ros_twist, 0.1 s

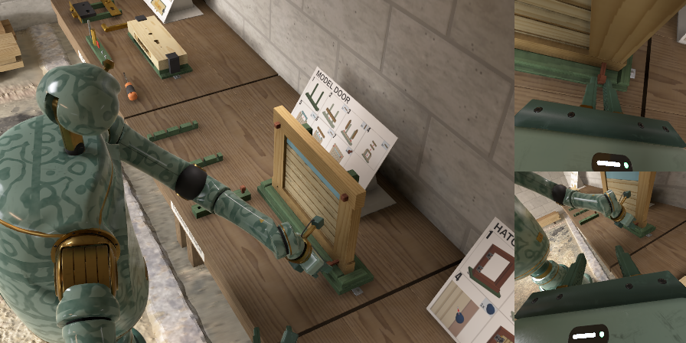R 387 -295 244, 15 93 -34, 99 -16 -1, 54. L 606 7 55, 62 16 -77, 26 -97 1, 13. Base. Camera 187 -1024 1323, 17 74 -65, 98 -22 0

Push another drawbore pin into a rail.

right_twist: {linear: {x: 0.000, y: 0.000, z: 0.000}, angular: {x: 0.00, y: 0.00, z: 0.00}}
right_gripper: {position: 0.054}
left_twist: {linear: {x: 0.000, y: 0.000, z: 0.000}, angular: {x: 0.00, y: 0.00, z: 0.00}}
left_gripper: {position: 0.000}
cmd_vel: {linear: {x: 0.000, y: 0.000}, angular: {z: 0.00}}
